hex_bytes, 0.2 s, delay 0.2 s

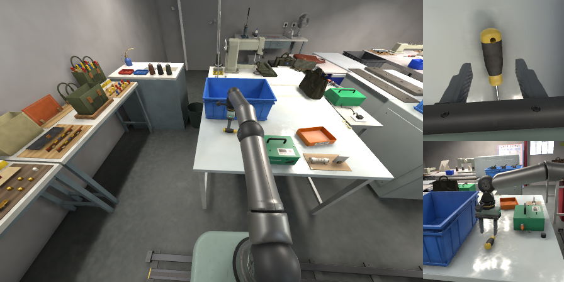R 123 622 765, -3 100 4, 16 -3 99, 55. Base. Camera 704, 0 72 69, 100 0 0

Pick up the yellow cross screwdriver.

81E7F18E37FC7DC7F0874800800800
